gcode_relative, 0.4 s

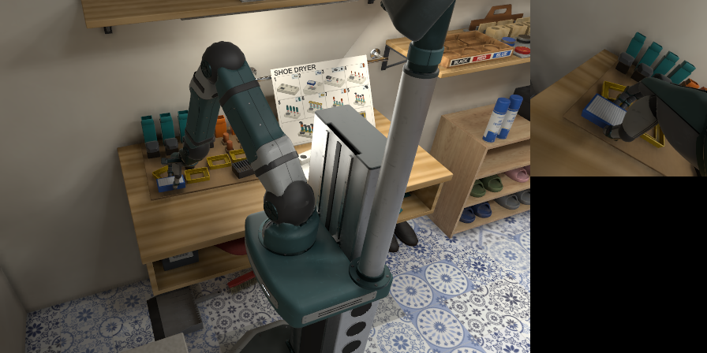R 242 -509 841, 28 -2 -96, -6 -100 0, 42, tips 15 19 124, 23 76 125, 6 77 125. Base. Camera 386 648 1751, -30 -73 -62, -93 37 1

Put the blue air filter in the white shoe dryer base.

G91 G1 X30.7 Y60.3 Z33.5 A-0.3 B0.3 C6.0 S27.6
